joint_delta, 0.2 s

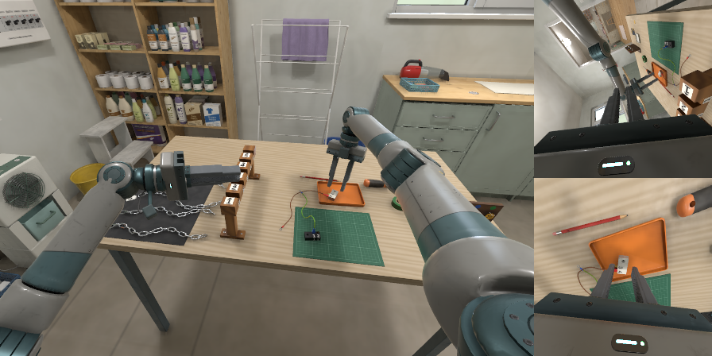R joints 68 47 -47 34 70 -103 -138, 647 -616 54, -13 23 -96, -87 -50 0, 40. L joints 56 8 -47 81 113 -60 18, 607 -201 277, -22 -97 -11, 27 5 -96, 15. Torso joints 695. Camera 134 -44 634, 71 -37 -60, -47 -88 0

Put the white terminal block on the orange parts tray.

R555504497495487450501500
